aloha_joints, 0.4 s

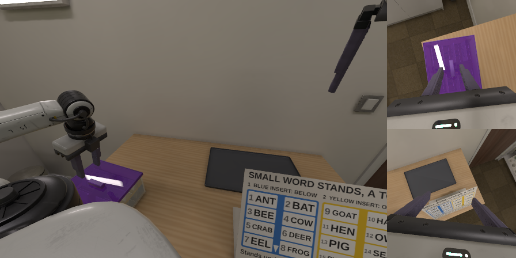R joints 130 -8 -91 37 -75 98 -141, 561 36 521, 41 6 -91, 14 -99 0, 128. L joints 86 137 -80 129 -100 100 110, 93 596 214, -15 27 -95, 87 49 1, 50. Torso joints 394. Base. Camera 129 68 589, 57 66 -50, 75 -66 0
[1.500, 2.391, -1.393, 2.250, -1.748, 1.745, 1.920, 0.39, 2.270, -0.140, -1.586, 0.651, -1.317, 1.718, -2.453, 1.00, 0.394, 0.000, 0.000, 0.000]

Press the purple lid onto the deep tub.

[1.417, 2.391, -1.236, 2.223, -1.642, 1.789, 1.901, 0.39, 2.269, -0.140, -1.586, 0.650, -1.317, 1.717, -2.454, 1.00, 0.394, 0.000, 0.000, -0.001]
